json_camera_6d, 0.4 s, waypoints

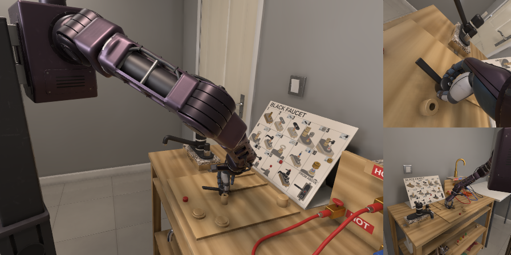R 109 210 793, -2 95 31, -17 -31 94, 29, tips 13 19 104, 18 60 105, 3 61 105, -11 55 102, -23 57 92. Base. Camera 474, 3 -95 -31
{"arm": {"position": [0.109, 0.210, 0.793], "rotation": [-0.986, 0.031, -0.165, -0.166, -0.309, 0.936], "gripper": 0.029, "thumb": [0.013, 0.019, 0.104], "index": [0.018, 0.060, 0.105], "middle": [0.003, 0.061, 0.105], "ring": [-0.011, 0.055, 0.102], "little": [-0.023, 0.057, 0.092]}, "base": [0.000, 0.000, 0.000]}

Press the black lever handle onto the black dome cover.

{"arm": {"position": [0.109, 0.205, 0.791], "rotation": [-0.984, 0.036, -0.173, -0.176, -0.311, 0.934], "gripper": 0.014, "thumb": [0.015, 0.044, 0.096], "index": [0.017, 0.048, 0.102], "middle": [0.004, 0.051, 0.102], "ring": [-0.011, 0.055, 0.102], "little": [-0.023, 0.057, 0.092]}, "base": [0.000, 0.000, 0.000]}
